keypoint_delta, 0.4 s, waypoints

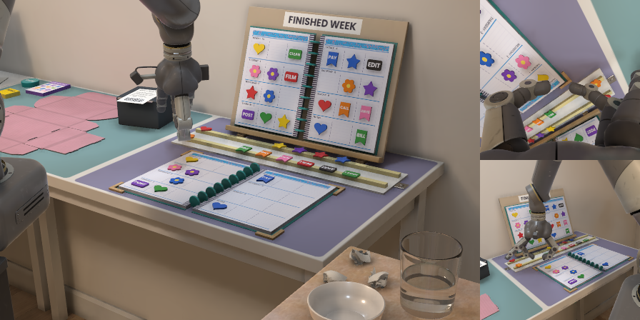R -142 527 1527, -2 100 9, -20 -9 98, 31, tips 0 -28 158, 30 124 157, 0 26 160, -30 125 157. Base. Camera 589, -1 36 93, 100 2 0

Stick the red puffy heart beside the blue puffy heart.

R500493523482499493541500497t500499500i500499501m500501500r500500500 B500500500
